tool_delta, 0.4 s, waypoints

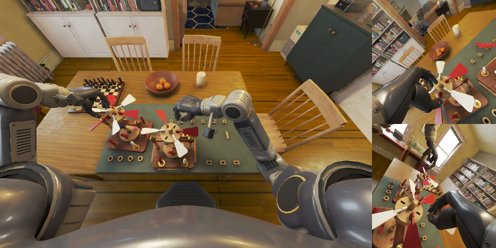R -21 424 294, -29 95 16, -84 -33 43, 1, tips 16 39 124, 24 54 126, 7 55 125, -10 43 56, -22 42 51. L -340 396 311, 0 100 1, -17 1 -99, 36, tips 15 -21 125, 24 -72 126, 6 -72 125, -10 -40 66, -21 -39 60. Base. Head 0 58. Camera 714, 0 85 53, 100 0 0

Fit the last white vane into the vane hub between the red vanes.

R522505505491494510499t504517494i497490496m499492496r500500500l500500500 L500500500499500500501t500500500i500500500m500500500l499500500 B500500500
